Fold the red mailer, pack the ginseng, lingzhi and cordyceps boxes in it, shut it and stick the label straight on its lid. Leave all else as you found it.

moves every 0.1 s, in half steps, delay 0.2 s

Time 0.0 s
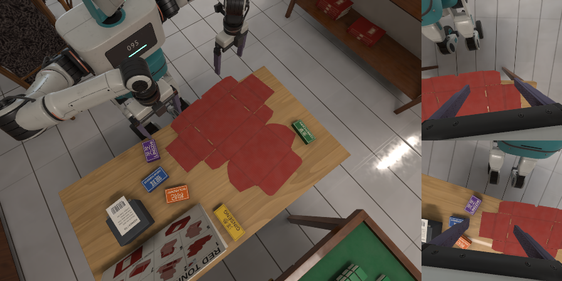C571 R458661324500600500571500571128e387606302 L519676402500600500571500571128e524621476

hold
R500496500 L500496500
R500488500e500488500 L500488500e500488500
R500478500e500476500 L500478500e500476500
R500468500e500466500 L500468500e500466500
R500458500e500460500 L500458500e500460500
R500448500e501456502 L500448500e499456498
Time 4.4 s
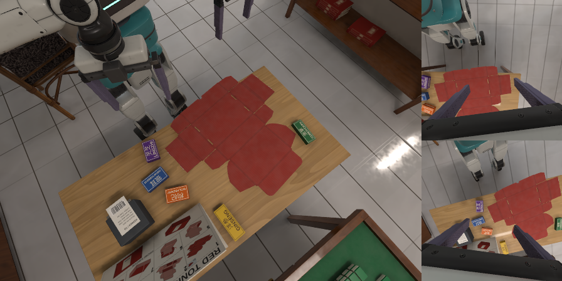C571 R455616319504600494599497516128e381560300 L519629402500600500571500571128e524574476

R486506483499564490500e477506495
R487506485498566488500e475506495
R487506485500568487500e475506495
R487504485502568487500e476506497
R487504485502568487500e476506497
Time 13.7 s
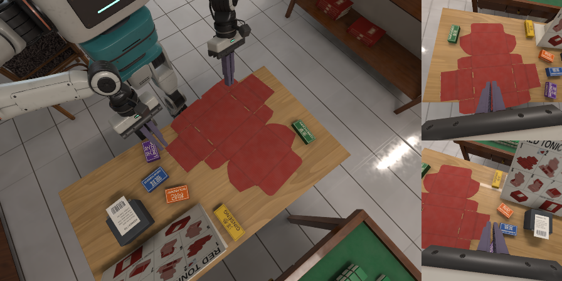C571 R463654299529591471429500430000e375579292 L518660362511592462431480431000e530586459

R555580483496500493500 L504594453486500509500
R555580481496500495500 L507594454488500508500
R557580482494500495500 L507594454488500510500
R555580483494500495500 L506572465490500507500
R555580483496500493500e552550519 L503532484
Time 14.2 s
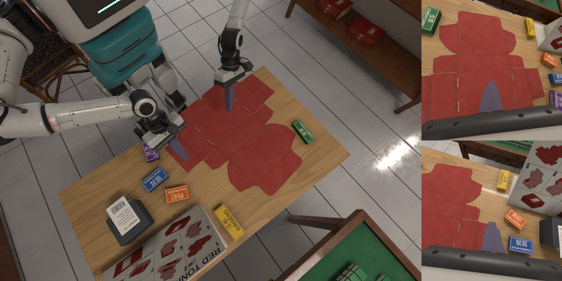C571 R480679295532589467429500430000e394593294 L520689348502587451433465434000e531603448

R542560487496502495500 L503504495
R519526494
hold
hold
hold
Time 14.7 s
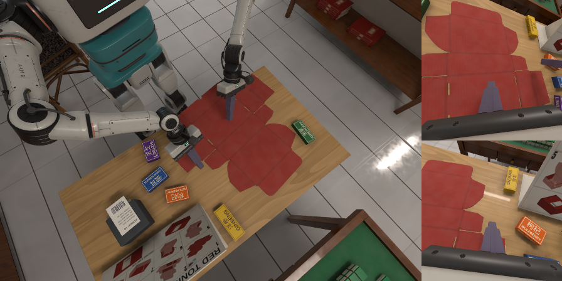C571 R490694292534587464428500430000e402601298 L520696345500586448434461436000e531606447

hold
R506520500 L500526500e498510494
R513540500 L500552500e496522487
R513546502 L501550502e496524493
R511540503499498498500 L502534506e497516499
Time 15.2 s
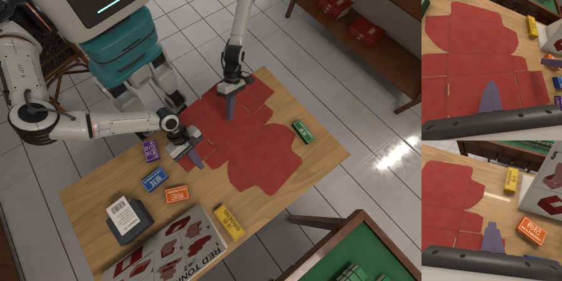C571 R490695292535587464428500430000e403602298 L520698345500586448434461436000e531607446

R509532503 L500522508e498510501
R508526506 L501524510500500500500e499510503
R511514509
R516506516 L501522510
R514498510505500494500
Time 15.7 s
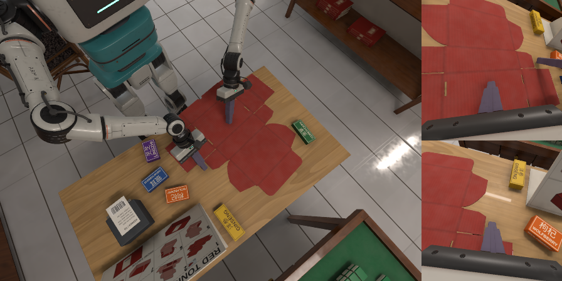C571 R493705293535586464429500430000e407609301 L520705345500584446434460437000e530611445

R508494504511500488500
R508484504516500484500
R508474504514500485500
R509468508510500491500
R511466509
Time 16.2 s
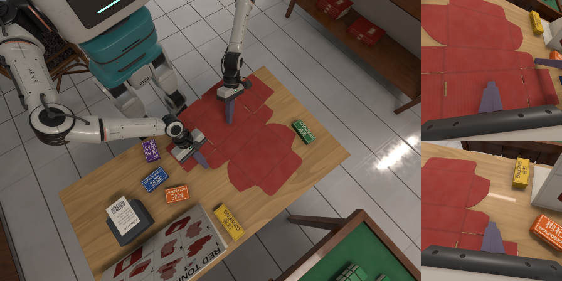C571 R495705295541586470429510431000e404610299 L520705345500584446434460437000e530611446

R514470512
R517476514
R523480520
R529484525e522490510
R532486530501498497500e524490511
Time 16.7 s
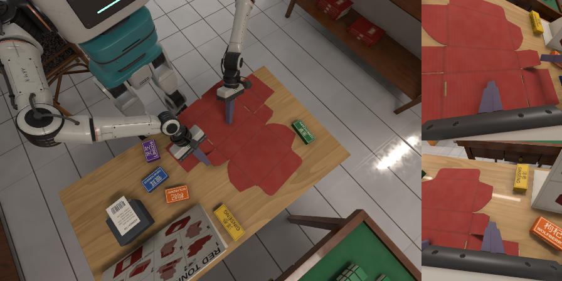C571 R497697297544586473429515431000e402607298 L520705345500584446434460437000e530611446

R536490535
R539496538
R538500534
R541502537503500497500
R549510543506500494500
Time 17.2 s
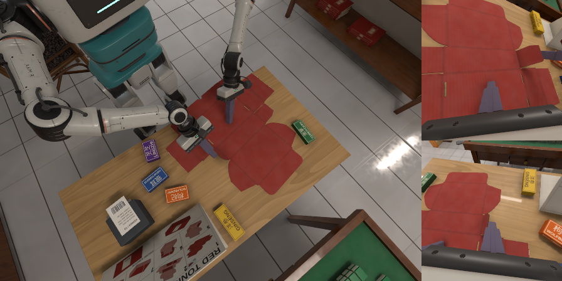C571 R504692304545585473429515431000e409605301 L521705345500584446434460437000e530611446

R550530545506500494500
R544548539506500494500
R529556526505500494500e521536527
R517550514503500495500e512528519
R508532504
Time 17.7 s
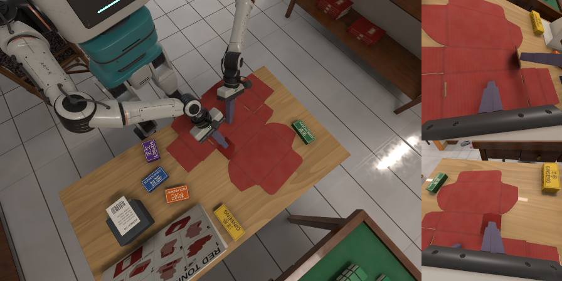C571 R516698316548585477430522432000e418612309 L521705345500584446434460437000e530611446

R502506499
R499464496502498499500
R494422495
R487412511506498500500
R480430536513498500500
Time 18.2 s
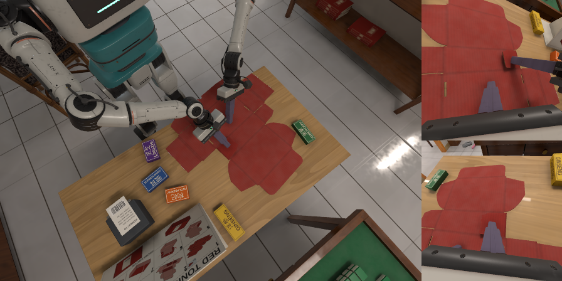C571 R518701317550584479431524432000e419614311 L521705345500584446434460437000e530611446

R472470565514496506500e490472488
R467506590516494512500e505490503
R462522600517494514500e509508508
R462522600516494512500e509508508
R460522600516494512500
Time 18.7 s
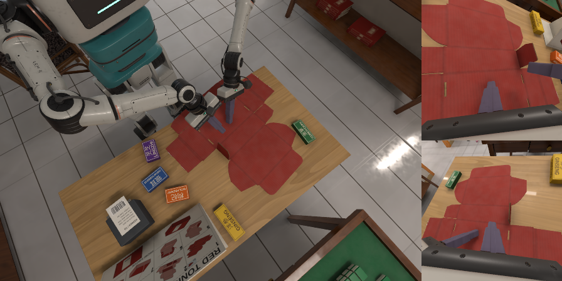C571 R511687331548587489432529433000e415605306 L521705345500584446434460437000e530611446

R461522602517494514500
R463520602519492513500
R462520600518492511500
R460520599516494512500e519520521
R460520600517494514500e520520523
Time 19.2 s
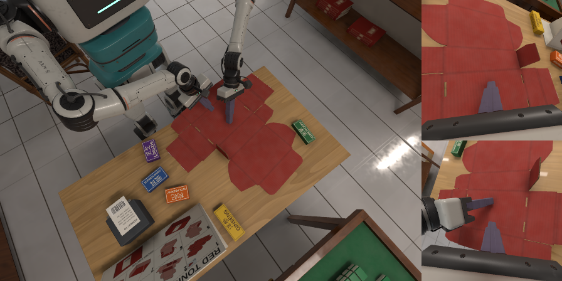C571 R498693361537593508433532433000e419610310 L521705345500584446434460437000e530611446

R460520600517492514500e520522525
R464516593516494512500e519524526
R478510557511496507500e512516517
hold
hold
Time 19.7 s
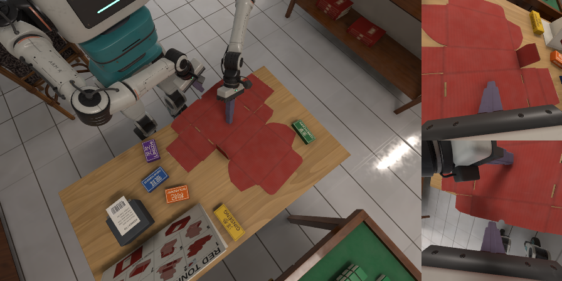C571 R487697386526594522433534434000e423615316 L521705345500584446434460437000e530611446

R501502497
R501504497499502498500
R503514497491504492500
R503524497483508484500
R504526499479508481500
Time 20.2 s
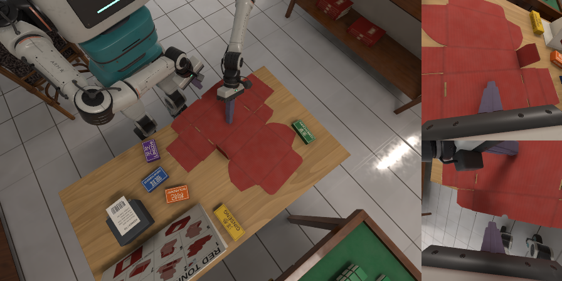C571 R487698388526594522433534435000e424616317 L521705345500584446434460437000e530611446

R506526498481508481500
R505528496482510483500
R505528496482508483500
R508528493485506486500 L501526510504498501500
R512526490491506490500 L502528512504496501500
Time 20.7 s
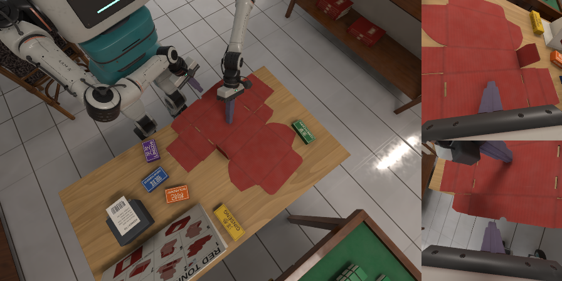C571 R487705388542591505433534434000e426620321 L521705345500584446434460437000e530611446

R516516483494504495500e504504507 L498530515
R519504479e503490497 L496530520
R521490479
R522476476
R519470475
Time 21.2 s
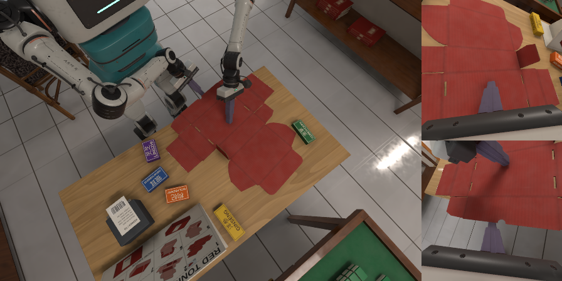C571 R489710386548587497434534434000e427624325 L521705345501584445435459436000e530612447

R519466475
R523462472 L493530517
R522462470
R518464463e493466479
R510466453
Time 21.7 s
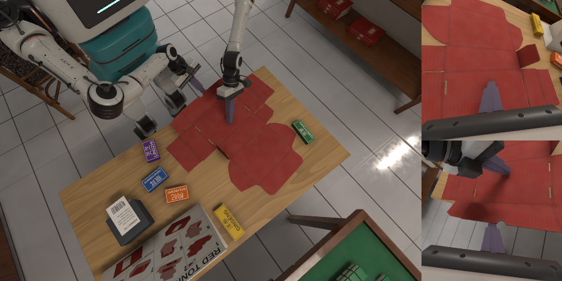C571 R492702384548587497434534433000e428619322 L521705346502583445435459436000e530612447

R502472439
R495480430
R493486423
R493492423501500502500e457474455
R494498435507496508500e461470462
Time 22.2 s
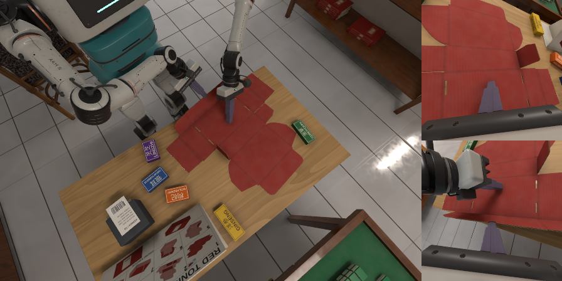C571 R493694372549587496434534434000e422612314 L521705346501584445435459436000e530611447

R496504447516492516500
R509510447519492519500
R521518441521492519500
R527530445521490519500 L496528514
R524540455520490517500 L499526509
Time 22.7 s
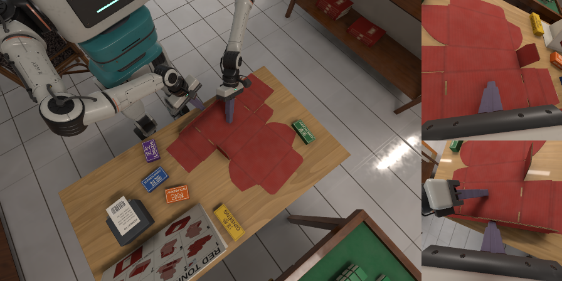C571 R491695356539592507433534434000e413606304 L521705346502584445435459436000e530612447

R517548467514492512500 L500524506
R516558470504496507500 L501524504
R513558473499500504500
R509552476 L501522504
R502528480
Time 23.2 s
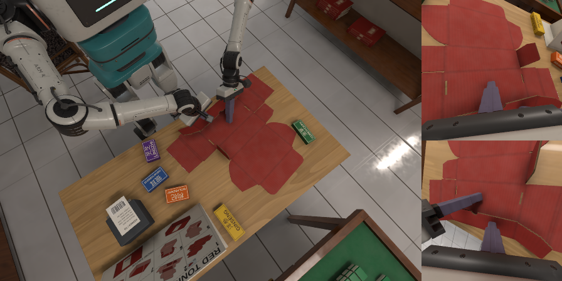C571 R495700349525593526435536434000e413612306 L521705346502584446435460436000e530611446

R492500488
R470474503
R450456522
R465470549
R492492568
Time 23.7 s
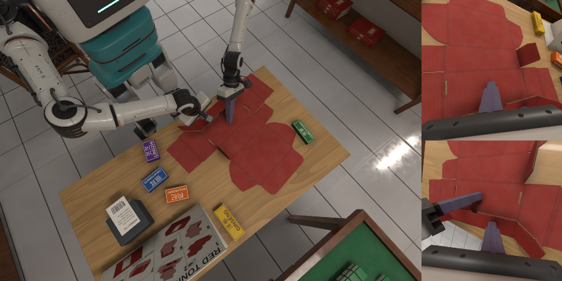C571 R493698349525594524434535433000e411610304 L521705346500584447435460436000e530611446

R506502578e539492525
R505504570
R503504543
hold
hold
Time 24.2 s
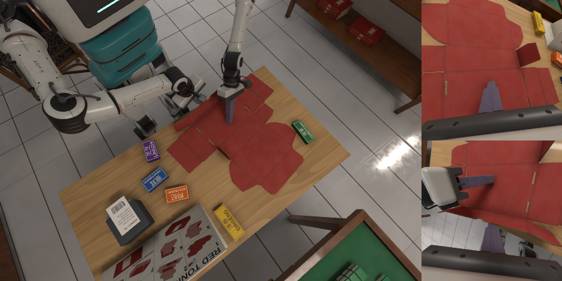C571 R489694366525594524434534433000e416606307 L521705346501585447435460435000e530611446

hold
hold
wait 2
R503502497
hold
R502502499
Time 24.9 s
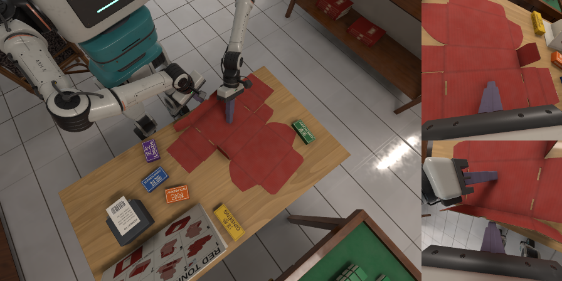C571 R489694368525594524434534433000e417606307 L521705346501585447435460435000e530611446

hold
R496504495498500501500
R464514471489502504500
R431522448477502507500
R418524438473502508500
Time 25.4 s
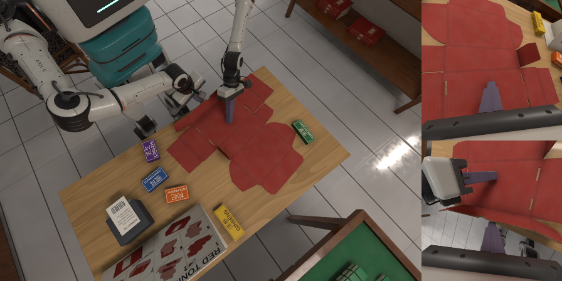C571 R487695367524594522433533433000e417606307 L521705346501585447435460435000e530611446

R418524433473502508500e473474479
R429520426477502507500e468478479
R444514421483502507500e461484477
R474504422e462482478
R504494425
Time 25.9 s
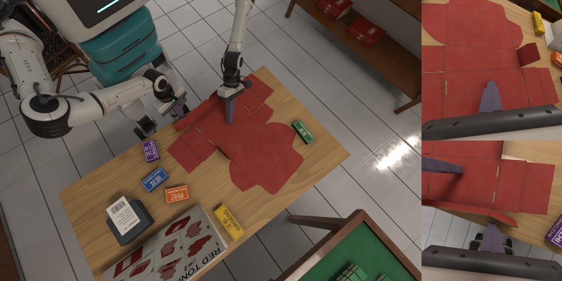C571 R465701346519598498430512429000e406599300 L521705346501585447435460435000e530611446

R530492436
R545496450
R561500468
R571502484
R573506505
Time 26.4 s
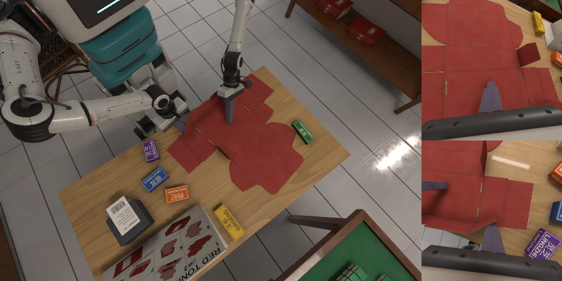C571 R472699332518598498430511429000e403597298 L521705346501585447435460435000e530611446

R568510523
R555512543501500496500
R539514557505500494500
R518516564506500494500e522508518
R503514562506500492500
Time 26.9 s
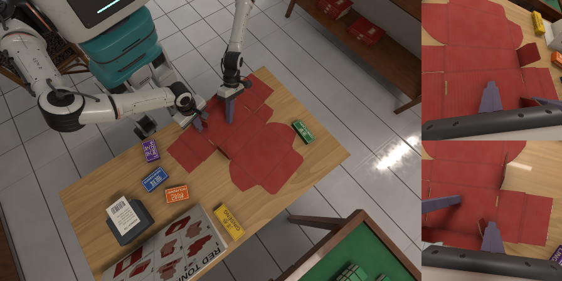C571 R488701338519598498431512429000e415602306 L521705346501585447435460435000e530611446

R497510539
R499504511
R505498475499500503500
R507492450495500506500
R495488437494500508500
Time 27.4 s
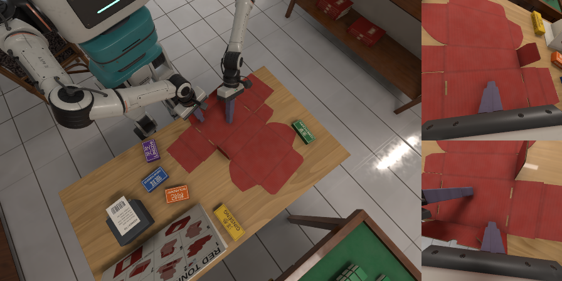C571 R489703348522597501431517429000e419604309 L521705346501585447435460435000e530611446

R479484440495500506500 L501518504
R465456456497500503500 L501502497
R463428476 L506486494504496499500
R487414500499500498500 L541478510505496490500
R520418517502500493500 L576478535507498483500e506472525
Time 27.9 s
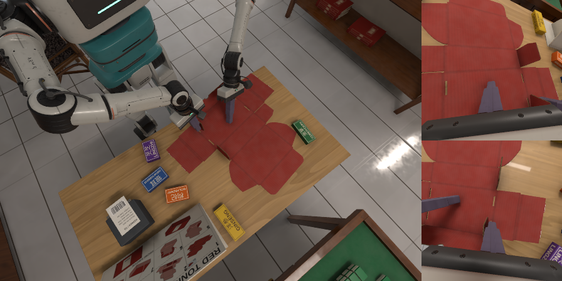C571 R484695334518598497430511429000e413599304 L521705346501585448435461435000e530611446

R564452524503502482500 L593482550509498481500e506466534
R596490525502504474500 L594484552509498481500
R601516521504506472500e539524525 L593484550510500480500
R593528517502506474500e537532526 L593484550510500480500
R578540513502504479500 L593484550510498480500
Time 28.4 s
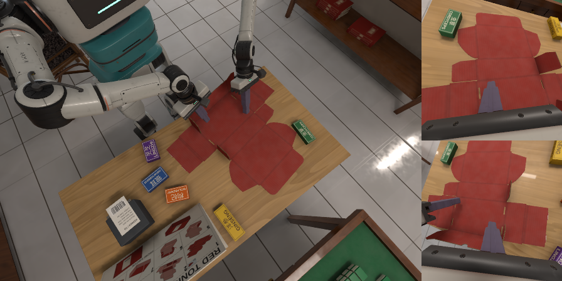C571 R498682338533595499431523431000e413592304 L542699356516588454432476431000e531604452

R562552512502502480500 L593484550510498480500
R555558510502502480500 L593484550510498480500e500484519
R551554509501502483500 L586484547509498481500
R533534504 L553488528505498488500
R511512501 L516498510
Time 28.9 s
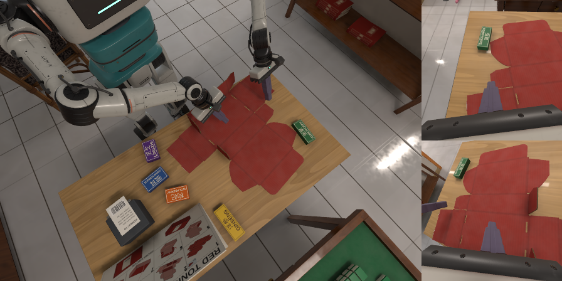C571 R517694342549587500435537434000e421604311 L568694371533587464430496429000e531600459

R500502500499500498500
L500500500
hold
hold
hold
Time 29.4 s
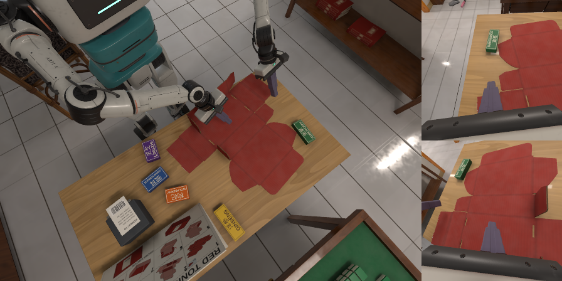C571 R520697343552585500436539434000e423608313 L572693373536587465430500428000e531599461

hold
R498500501
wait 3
R500526500500502500500 L498522494
R498548501 L498542486500502500500
R496546501 L497548484
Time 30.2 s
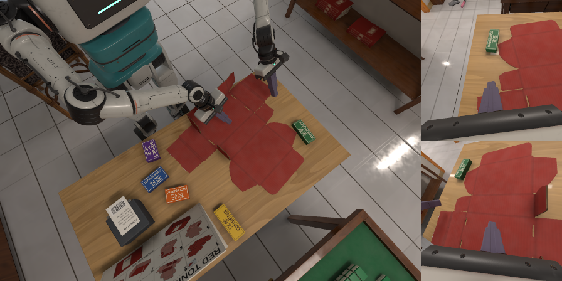C571 R520697343552585499436539434000e423608313 L572694373536587465430500428000e531599461

R496530499 L498540488
R494522500 L495532491
R492522500 L493526492
R492522500 L490516488
L487504485
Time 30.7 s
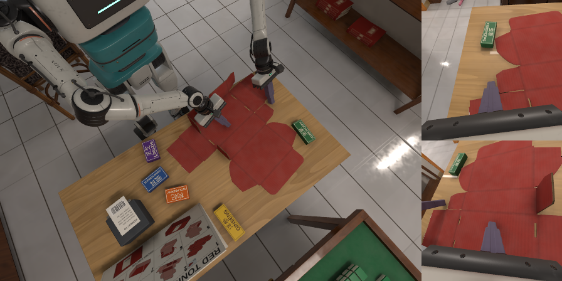C571 R519705343553585499436539434000e423614315 L571705370535587465430500429000e531605455

L490502488495500506500
L490498488488502514500
L490488488484502517500e501490516
L490476488484502516500
L488468487488502510500
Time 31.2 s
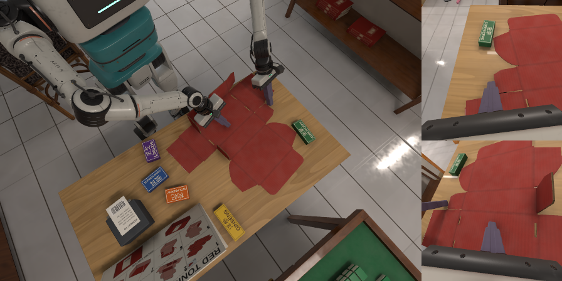C571 R519705343553585499436540434000e423614315 L570705369531587461430493429000e531606455

L487466485
L484470482
L481476481
L478482476
L472486471
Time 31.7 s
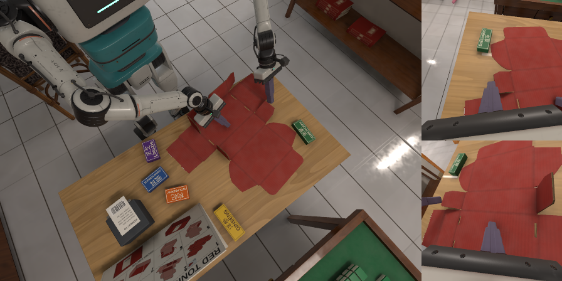C571 R519705343553585499436540434000e423614315 L568697367527586456431485429000e531603459

L466488465
L460492460
L468494466e501492477
L470496470
L463502461497500505500
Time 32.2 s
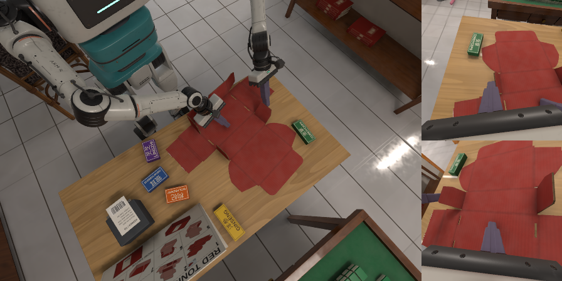C571 R519706343553585499436540434000e423614315 L560692359526585455430484430000e531601455

L454512454495500506500
L454530454494500506500
L460548458494500508500
L473554473495500506500
L484550484495500504500e494528481
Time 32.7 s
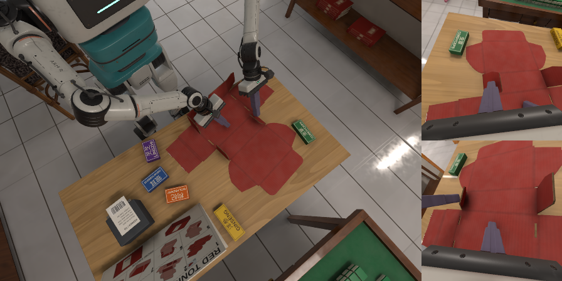C571 R519705343553585499436539434000e423614315 L549696348523585452431479430000e531603448

L494532494
L499506498
L505468503
L507424508501502504500
R494520502 L500406521e509442541
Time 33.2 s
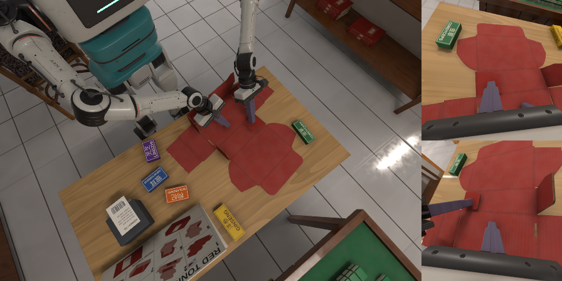C571 R519706343553585499436539434000e423614315 L546703345521584450432476431000e530609444

L488416535502500506500
L471446561509502508500
L457472583515504508500
L450488593519504507500
L448496596519502507500e492482561
